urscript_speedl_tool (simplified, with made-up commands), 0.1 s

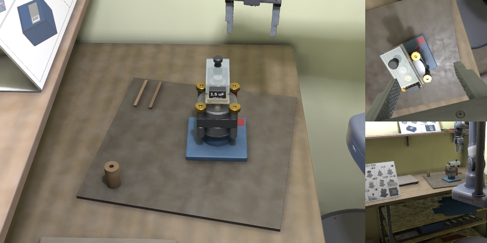R 132 645 1043, 1 100 0, 98 -1 -19, 80. Camera 942, -1 65 76, 100 2 0

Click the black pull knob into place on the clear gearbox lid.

halt
